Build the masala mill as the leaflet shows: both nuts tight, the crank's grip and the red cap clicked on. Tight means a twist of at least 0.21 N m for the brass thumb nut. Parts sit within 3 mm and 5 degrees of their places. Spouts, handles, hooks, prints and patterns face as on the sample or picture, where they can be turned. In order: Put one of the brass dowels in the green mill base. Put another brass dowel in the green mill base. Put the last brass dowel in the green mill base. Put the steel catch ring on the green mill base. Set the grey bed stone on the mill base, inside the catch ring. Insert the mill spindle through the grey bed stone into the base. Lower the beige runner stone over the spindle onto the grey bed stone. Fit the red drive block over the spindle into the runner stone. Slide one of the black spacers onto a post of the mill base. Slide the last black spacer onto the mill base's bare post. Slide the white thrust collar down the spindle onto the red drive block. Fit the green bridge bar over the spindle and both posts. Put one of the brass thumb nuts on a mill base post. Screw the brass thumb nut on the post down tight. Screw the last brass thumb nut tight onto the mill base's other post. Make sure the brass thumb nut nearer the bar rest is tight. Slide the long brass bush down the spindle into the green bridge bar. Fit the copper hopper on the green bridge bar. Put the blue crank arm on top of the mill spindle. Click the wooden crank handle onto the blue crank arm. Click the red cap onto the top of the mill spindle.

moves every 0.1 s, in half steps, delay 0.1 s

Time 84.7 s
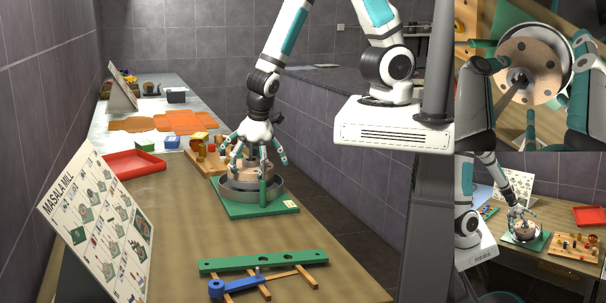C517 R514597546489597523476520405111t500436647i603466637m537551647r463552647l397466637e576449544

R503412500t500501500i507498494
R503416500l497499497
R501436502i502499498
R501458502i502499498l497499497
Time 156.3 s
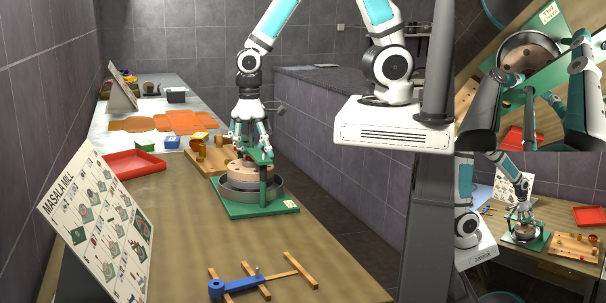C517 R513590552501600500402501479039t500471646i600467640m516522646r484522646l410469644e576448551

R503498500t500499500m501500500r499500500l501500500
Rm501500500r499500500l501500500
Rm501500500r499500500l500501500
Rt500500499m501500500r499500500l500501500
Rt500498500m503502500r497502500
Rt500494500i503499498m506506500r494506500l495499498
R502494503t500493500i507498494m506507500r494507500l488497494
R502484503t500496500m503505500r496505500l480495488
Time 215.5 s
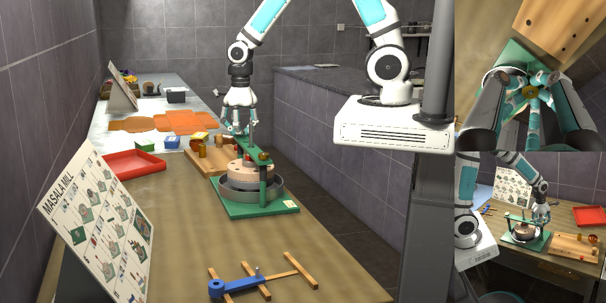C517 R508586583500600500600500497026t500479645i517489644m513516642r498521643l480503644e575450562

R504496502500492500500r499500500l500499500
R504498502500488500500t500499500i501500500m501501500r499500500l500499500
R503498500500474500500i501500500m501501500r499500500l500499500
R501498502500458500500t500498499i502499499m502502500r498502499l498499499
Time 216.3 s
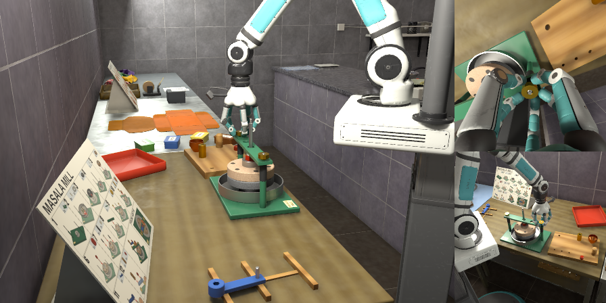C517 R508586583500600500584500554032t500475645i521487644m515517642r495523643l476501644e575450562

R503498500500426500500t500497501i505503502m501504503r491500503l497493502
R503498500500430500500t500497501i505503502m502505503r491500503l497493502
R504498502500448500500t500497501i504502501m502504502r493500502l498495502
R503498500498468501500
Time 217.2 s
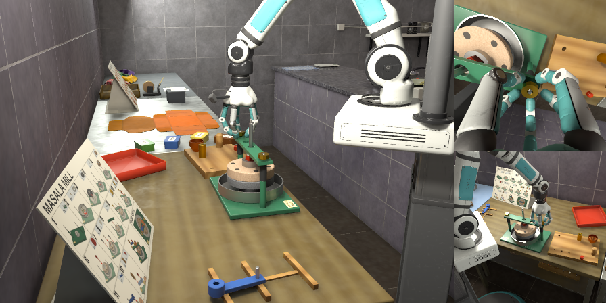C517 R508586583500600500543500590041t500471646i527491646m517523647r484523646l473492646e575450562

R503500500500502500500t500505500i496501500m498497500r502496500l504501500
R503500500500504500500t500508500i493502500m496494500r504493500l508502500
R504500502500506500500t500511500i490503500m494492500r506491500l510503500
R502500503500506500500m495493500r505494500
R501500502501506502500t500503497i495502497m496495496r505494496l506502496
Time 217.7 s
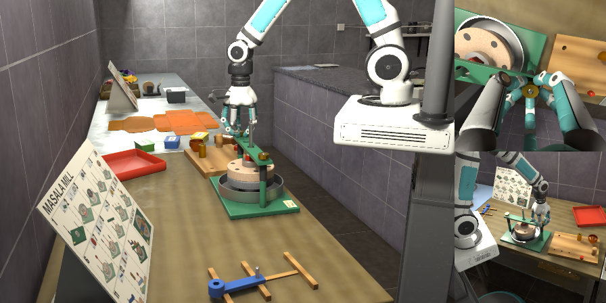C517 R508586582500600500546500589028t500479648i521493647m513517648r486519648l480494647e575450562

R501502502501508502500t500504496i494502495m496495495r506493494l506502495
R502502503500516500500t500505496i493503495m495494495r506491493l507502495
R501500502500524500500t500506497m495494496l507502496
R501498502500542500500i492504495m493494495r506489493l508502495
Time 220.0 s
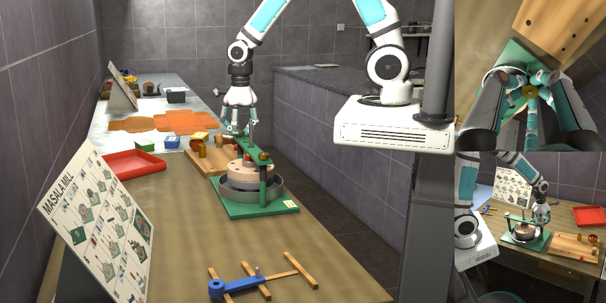C517 R508586583500600500600500496029t500477646i519488644m516516645r491521645l479492646e575450562

R503492500t500493500i509501501m502507501r493504501l493498500
R503480500t500495501i507502502r494502501l494500501
R503464500m501504501r496501501
R505440493500492500500t500499501i502501501
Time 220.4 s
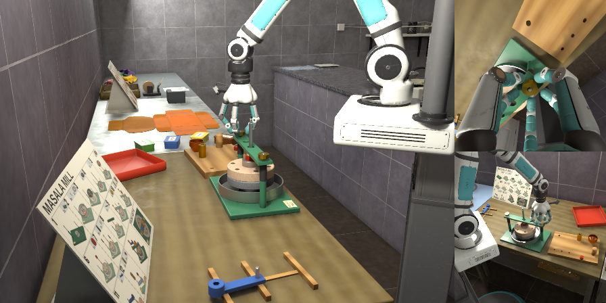C517 R508582583500600500600500496042t500471646i527490646m517523646r484524646l472490646e578448561

R506424485500482500500r498501501l499500501
R507430474500474500500i501501500
R508448468500466500500m500501500
R510462467500462500500
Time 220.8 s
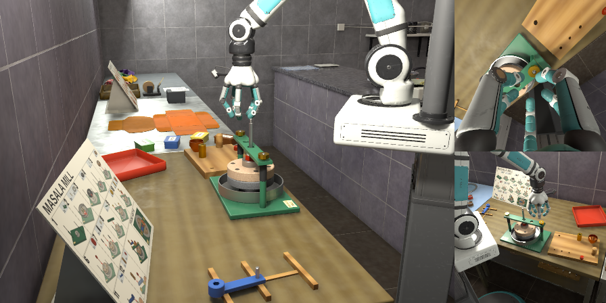C517 R509568577499600500599500515044t500470647i528491646m518524647r483525647l471490647e588445556

R510468467500462500500
R510474467499464498500
R510478467499464498500
R511480466500464500500
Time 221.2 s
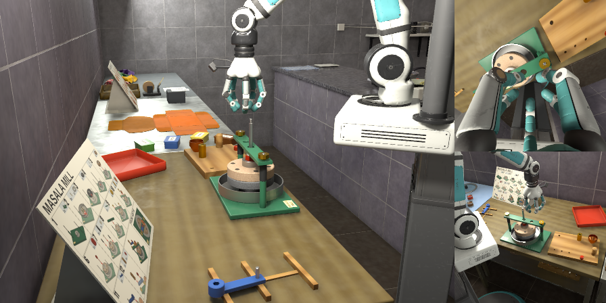C517 R511562570500600500591500542044t500470647i529491646m518524646r483525647l471490647e594443554

R508482465498464501500
R508486465498462501500
R510488467500462500500
R511490466499464498500
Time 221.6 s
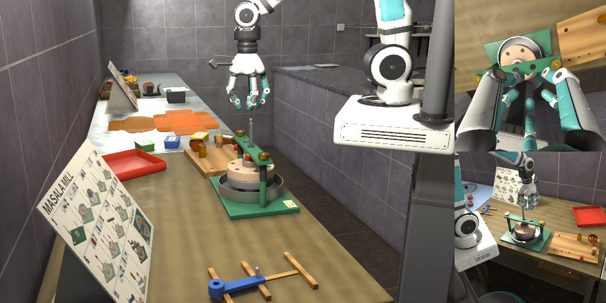C517 R512559562499600501576500565044t500470647i529491646m518524646r483525647l471490647e599443552

R511492466499464498500
R510494467500464500500
R510494467500462500500
R510498467500462500500
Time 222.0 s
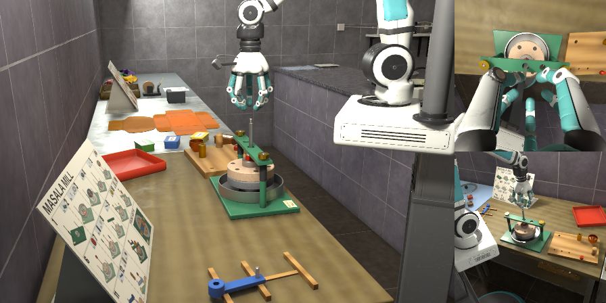C517 R514558554500600501554500584044t500470647i529491646m518524646r483525647l471490647e601442551

R510500467498464501500
R510502467497464500500
R510502467499464498500
R510504467500464500500
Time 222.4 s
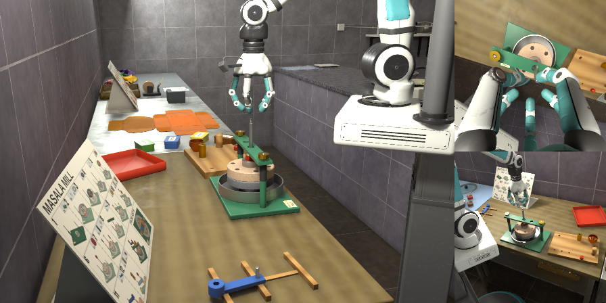C517 R516559547500600500529500596044t500470647i529491646m518524646r483525647l471490647e602442550

R508506465500462500500
R510510467500462500500
R510512467500464500500
R510514467498464501500
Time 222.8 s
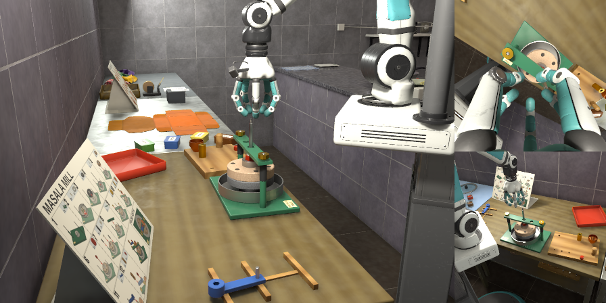C517 R517561539500600501502499600044t500470647i529491646m518524646r483525647l471490647e602442550

R510516467497462500500
R510520467499464498500
R508524465500464500500
R508528465500462500500
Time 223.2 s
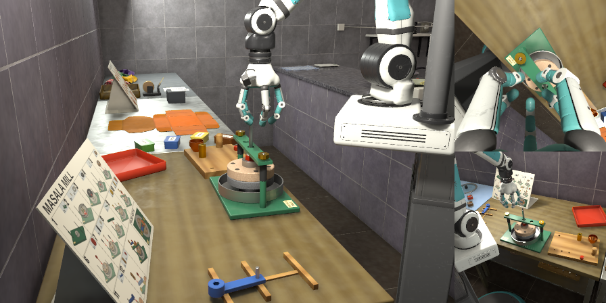C517 R519566531500600501474499596044t500470647i529491646m518524646r483525647l471490647e599443549

R510532467498464501500
R509540470498466501500
R507544474500470500500
R506542482500478500500
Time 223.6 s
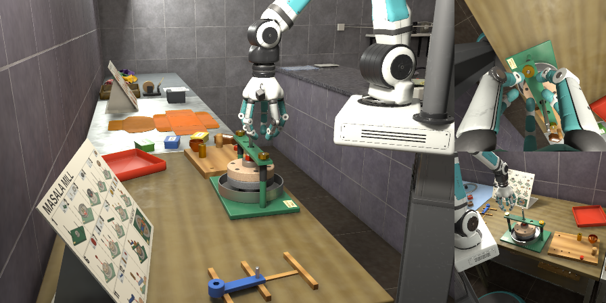C517 R521574524500600501450499587044t500470647i529491646m518524646r483525647l471490647e593444546

R505536491497488500500
R503522498
R501512502500500500500
hold
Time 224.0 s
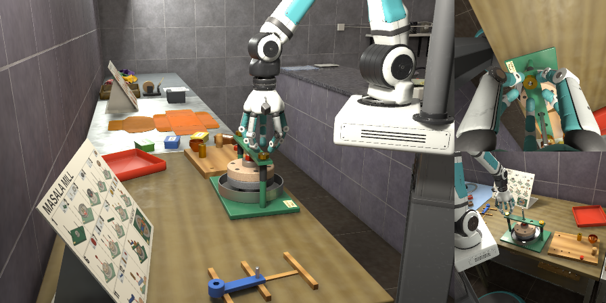C517 R521580523500600500445500584044t500470647i529491646m518524646r483525647l471490647e589445544

hold
hold
R503510500
R503522500
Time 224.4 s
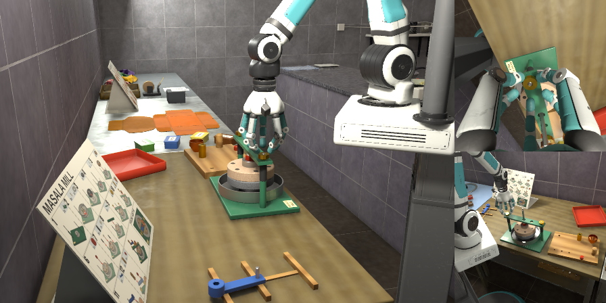C517 R521581523500600500445500584044t500470647i529491646m518524646r483525647l471490647e588445544

R501526502498500501500
R502524503
R502514503
hold
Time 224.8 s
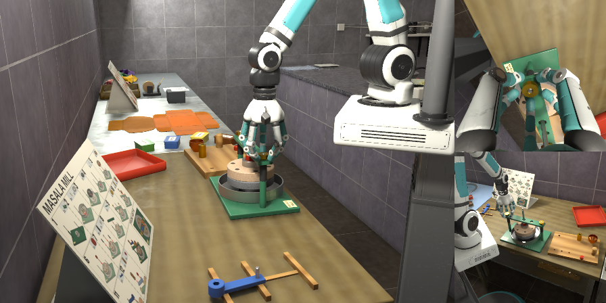C517 R521586523500600500445500584044t500470647i529491646m518524646r483524647l471490647e585446543

hold
hold
hold
R500500500
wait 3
R501500502t500504500i497501500m498497500r502497500l504502500
R501500502500504500500t500507500i494502500m496495500r504495500l507503500
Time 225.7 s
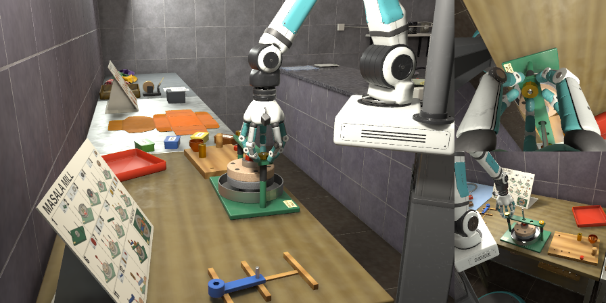C517 R521586523500600500445500584043t500471647i528491646m517524647r482524647l472491647e584446543

Rt500510500i491503500m494492500r506492500l510503500
R501500502500504500500t500511500i489503500r507491500l511503500
R504500502500506500500t500501499i496501498m498497498r502498498l503501498
R504500502500508500500t500503496i491503494m494493494r503496495l508503494
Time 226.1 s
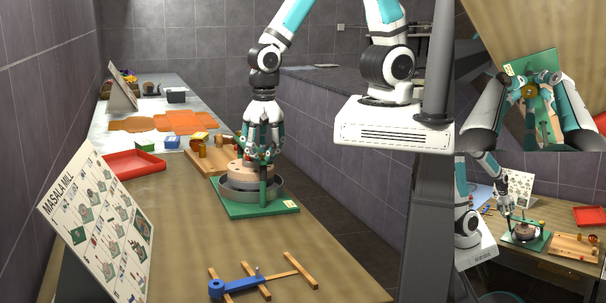C517 R521586522500600500448500586030t500479648i524492649m516520648r487518647l478493648e584446543

R502502503499514498500t500504495i490503493m493492493r504495494l509503493
R502500503499524498500t500505497i489504494m492491494r504493496l511503494
R504498502500544500500t500506497i488505494m490491494r504493496l512503494
R504498502500562500500t500507497i487507493m488490494r505492496l514502493
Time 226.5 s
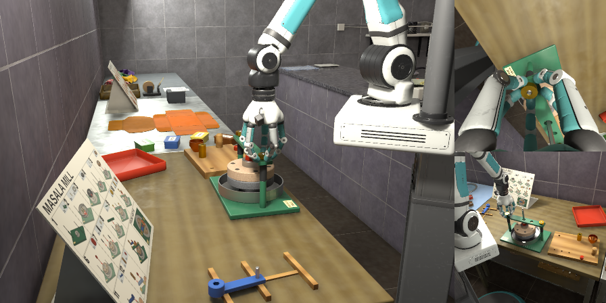C517 R521586523500600500466500594030t500479645i523491646m520517646r489518645l476496646e584446543

R504498502500582500500i487505493m486491493r504490495l516501492
R504496502500596500500t500508496m483492493r504489495l517499492
R504496502500602500500t500509496i490505495m480495493r503488494l520497492
R503496500500600500500t500510495i490508494m482496493r502487494l521493491
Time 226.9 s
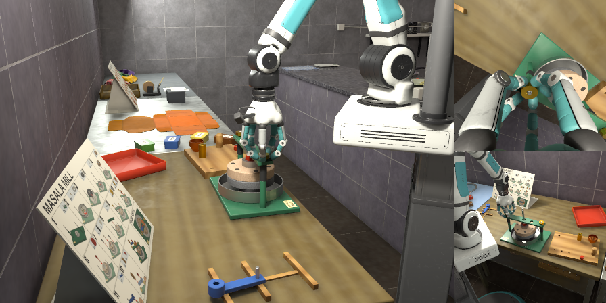C517 R521586523500600500530500595024t500479645i517490644m516510643r495519643l475505645e584446543

R502496499501572502500t500511494i489511493m489494494r500486494l522489491
R503496500501540502500t500511494i490512492m489494494r498483493l517492493
R503496500498518501500t500512494i490514492m488494494r497481493l517492493
Rt500513493i489515491m487494493r496479492l518491492
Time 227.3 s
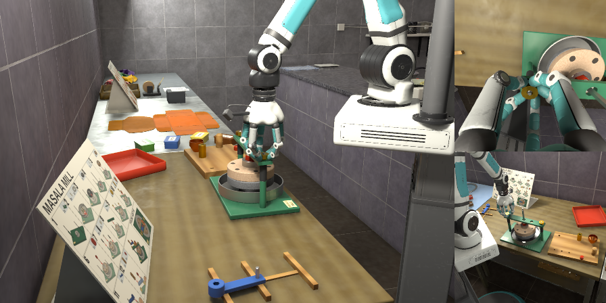C517 R521586523500600500561500579024t500480645i515489643m517508642r497520643l479503644e584446543

Ri488517490m486493492r496478490l520491491
Rt500514492i488518489m486493492r496477490l521491491
Rt500511494i488511492m490493494r500482492l516497493
Rt500504498i496505498m496498498r500494498l506498498
R503494500t500499500i501500500m500501500r499500500l499500500
Rm500501500r498500500l499499500
Rt500499500i501500500m500501500r498500500l499498500
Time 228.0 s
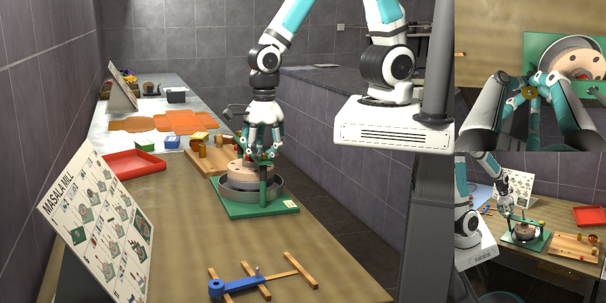C517 R521586523500600499562501579027t500479645i516488644m519508643r498522643l478504644e584446543

Rt500499500i501501500m500501500r498500500l499498500
Rt500497500i503500500m501503500r497501500l497498500
R501496502t500493500i509500501m503510501r492505501l493494501
R501492502t500491501i513501502m502516503r487505503l492491502
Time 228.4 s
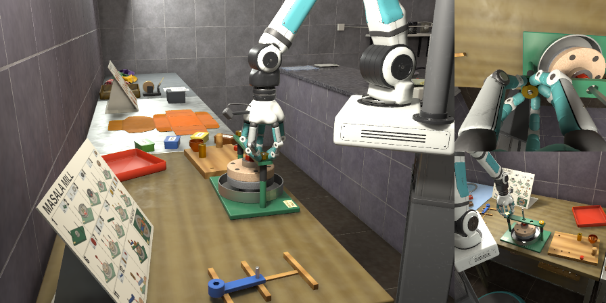C517 R521586523500600499562501578030t500476645i518488644m520510643r495523643l476502644e584446543

R501480502t500492501m500514503r488504503l494491502
R502464503t500495501i507501502m499509502r491502502l496493501
R502440503i504501501m499505501l498496501
R501422507l499497501
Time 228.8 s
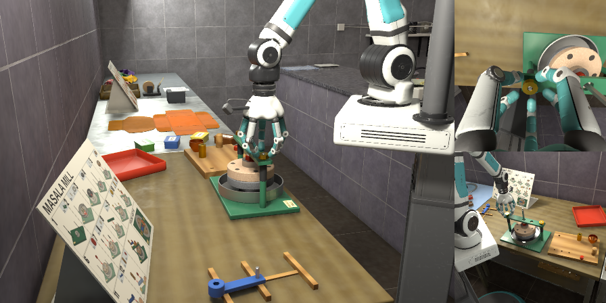C517 R521580523500600499562501578049t500467646i530489646m520525646r482527646l469492646e591444545

R492418529502494499500
R482424552502486499500r499500500
R471442573500480500500
R465460588500476500500
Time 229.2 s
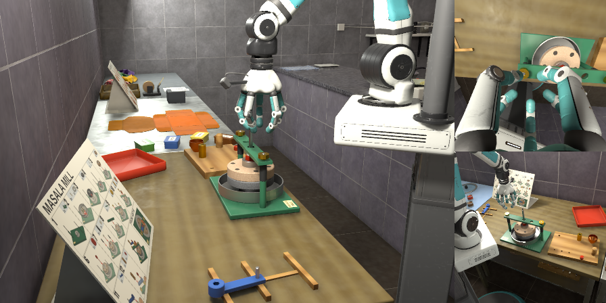C517 R518563530500600500557501582050t500467646i532489646m520527646r481527646l468490647e600443549

R461476596500474500500
R460486598500474500500
R461496599503474500500
R461504599503472500500
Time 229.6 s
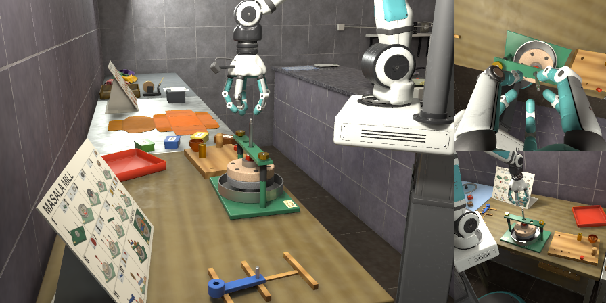C517 R509559551500600499540501592051t500467646i532489646m520527646r481527646l468490647e595443551

R461510599503472500500
R461514599501474502500
R461520596501474502500
R463524595501474502500
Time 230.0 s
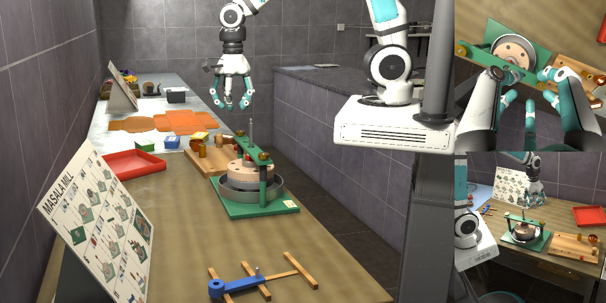C517 R499561572500600499521501598051t500467646i532489646m520527646r481527646l468490647e583446556

R463528595501474502500
R465532594501474502500
R466538593501474502500
R465540591503474500500
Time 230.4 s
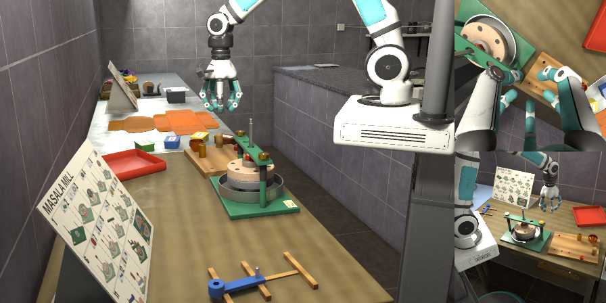C517 R491568592500600499501501600051t500467646i532489646m520527646r481527646l468490647e570452565

R465544588503476500500
R467548587500478500500
R469554583500478500500
R469560580501478502500
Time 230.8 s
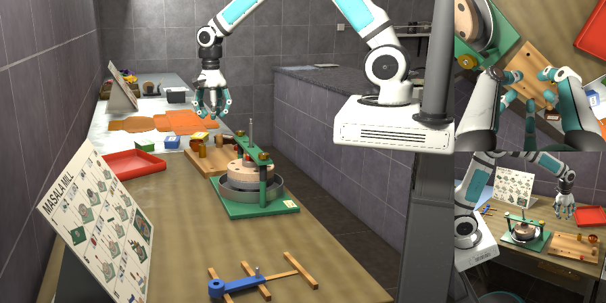C517 R482579612501600499483501599051t500467646i532489646m520527646r481527646l468490647e558463576

R471566573501478502500
R475570568501480502500
R479572557501486502500
R485570542501490502500
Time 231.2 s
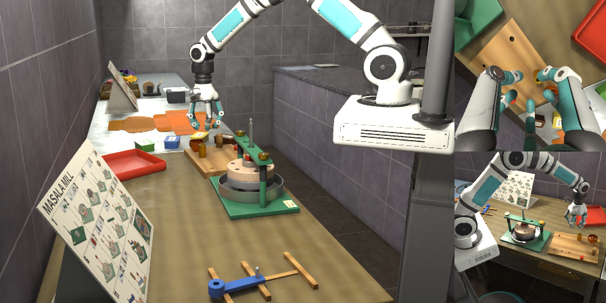C517 R476594627501600499468501595051t500467646i532490646m520527646r481527646l468490647e548477586

R491556525501492502500
R496538511
R500520503
R503510500
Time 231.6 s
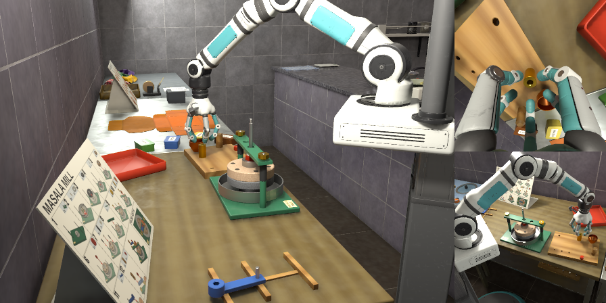C517 R473605632500600499463501593051t500467646i532490646m520527646r481527646l468490647e545484589

hold
R503500500
hold
hold
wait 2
